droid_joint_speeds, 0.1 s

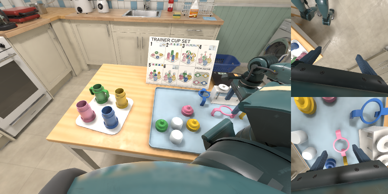R joints 97 120 -104 108 -95 84 -62, 199 -583 105, 0 1 -100, 77 -64 -1, 80. L joints 21 109 14 123 -54 108 -142, 262 361 372, 0 0 -100, 0 100 0, 110. Torso joints 345. Base. Head -32 45. Camera 98 -43 526, 60 -37 -71, -53 -85 0

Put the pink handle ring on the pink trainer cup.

[-0.02, -0.08, -0.15, -0.12, -0.01, -0.17, -0.03, 0.28, 0.01, -0.01, -0.01, 0.00, 0.00, 0.01, 0.00, 0.00, 0.000, 0.000, 0.000, 0.00, 0.00, 0.00]
